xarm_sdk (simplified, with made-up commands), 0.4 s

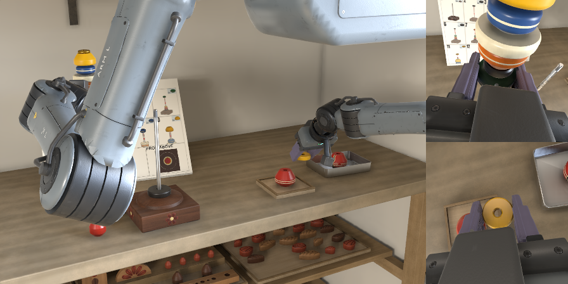R 552 -308 88, 70 -7 -71, -11 -99 0, 43. L 540 273 302, 88 -40 -26, -41 -91 0, 48. Base. Camera -583 509 566, 86 -41 -30, -43 -90 -2
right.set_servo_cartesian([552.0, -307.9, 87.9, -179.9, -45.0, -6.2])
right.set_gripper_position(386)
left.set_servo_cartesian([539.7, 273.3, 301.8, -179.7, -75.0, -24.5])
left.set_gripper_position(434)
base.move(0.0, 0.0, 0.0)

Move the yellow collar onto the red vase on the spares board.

right.set_servo_cartesian([534.4, -246.9, 86.7, -180.1, -45.0, -0.1])
right.set_gripper_position(297)
left.set_servo_cartesian([539.8, 273.2, 302.5, -179.6, -75.0, -24.6])
left.set_gripper_position(344)
base.move(0.1, -0.1, 0.0)
